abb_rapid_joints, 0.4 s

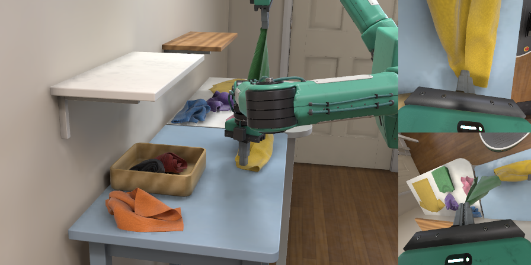R joints 146 26 -119 99 -54 107 62, 490 -191 1191, -3 -41 -91, 8 91 -41, 2. L joints 88 31 -98 110 84 -82 -31, 512 86 815, 0 0 -100, -94 34 0, 0. Torso joints 537. Base. Camera 376 1408 1328, 19 -93 -31, -98 -21 1
T_ROB_R: MoveAbsJ [145.7,26.4,-119.1,99.1,-53.8,107.3,61.5], vmax, fine, tool0;
T_ROB_R: g_MoveTo 2.0;
T_ROB_L: MoveAbsJ [87.6,31.4,-98.4,110.1,84.5,-81.6,-30.7], vmax, fine, tool0;
T_ROB_L: g_MoveTo 0.0;
Set_torso [536.7];
Set_base [0.0,0.0,0.0];

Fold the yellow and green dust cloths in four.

T_ROB_R: MoveAbsJ [145.6,26.3,-119.1,98.9,-53.8,107.4,61.4], vmax, fine, tool0;
T_ROB_R: g_MoveTo 5.4;
T_ROB_L: MoveAbsJ [87.2,31.4,-98.8,109.9,84.0,-81.3,-30.8], vmax, fine, tool0;
